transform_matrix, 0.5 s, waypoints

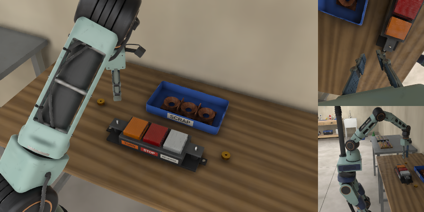R 550 89 987, 0 1 -100, -85 -52 0, 38. Base. Camera -139 -317 1660, 69 25 -68, 38 -93 4
matrix: 0.524 -0.852 -0.002 0.550 -0.852 -0.524 0.009 0.089 -0.009 -0.003 -1.000 0.987; gripper: 0.038
base: 0.000 0.000 0.000

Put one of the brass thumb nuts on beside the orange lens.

matrix: 0.743 -0.669 0.000 0.586 -0.669 -0.743 0.015 0.181 -0.010 -0.011 -1.000 0.947
